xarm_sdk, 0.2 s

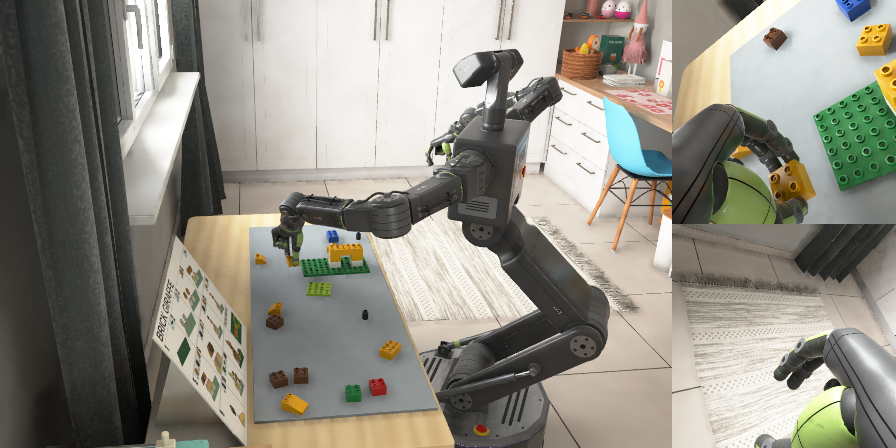R 300 -556 90, 0 2 -100, 97 -24 0, 50, tips 15 14 124, 24 79 125, 6 79 126, -10 40 66, -21 39 60. L 474 352 65, -1 1 -100, -63 77 1, 25, tips 15 -26 124, 25 -66 125, 6 -67 125, -10 -40 60, -21 -40 54. Base. Camera -280 1856 911, 35 -84 -40, -92 -39 1
right.set_servo_cartesian([300.4, -556.1, 90.3, -179.7, -1.2, 75.9])
right.set_gripper_position(439)
right.move_thumb(15.2, 14.4, 123.9)
right.move_index(23.7, 78.7, 125.3)
right.move_middle(6.1, 79.3, 125.6)
right.move_ring(-9.9, 40.4, 65.9)
right.move_little(-20.9, 39.0, 59.7)
left.set_servo_cartesian([474.3, 352.4, 64.8, 179.4, -0.2, -140.7])
left.set_gripper_position(224)
left.move_thumb(15.3, -26.3, 123.9)
left.move_index(24.5, -66.4, 125.2)
left.move_middle(5.6, -66.8, 124.5)
left.move_ring(-9.7, -40.2, 60.2)
left.move_little(-21.0, -39.8, 54.3)
base.move(0.0, 0.0, 0.0)

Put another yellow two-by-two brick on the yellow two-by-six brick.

right.set_servo_cartesian([300.1, -556.2, 90.3, -179.7, -1.2, 75.9])
right.set_gripper_position(436)
right.move_thumb(15.4, 14.5, 123.9)
right.move_index(23.6, 78.9, 125.3)
right.move_ring(-10.0, 40.5, 66.1)
right.move_little(-20.6, 39.0, 59.7)
left.set_servo_cartesian([473.0, 350.5, 70.3, 179.4, -0.2, -140.7])
left.set_gripper_position(95)
left.move_thumb(17.7, -54.2, 113.9)
left.move_index(21.5, -50.9, 120.7)
left.move_middle(5.7, -53.3, 120.0)
left.move_ring(-9.7, -40.7, 57.6)
left.move_little(-20.9, -40.0, 52.8)
base.move(0.0, -0.1, 0.0)
